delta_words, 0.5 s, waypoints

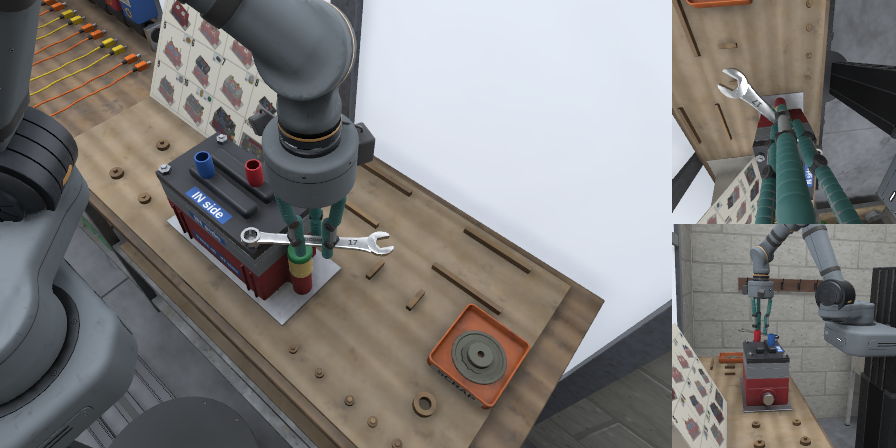R -18 509 338, 1 100 0, -7 0 -100, 27. Base. Camera 1560, 2 81 59, 100 -2 0

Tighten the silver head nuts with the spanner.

R right 1 down 6 away 2 close 26 B500500500
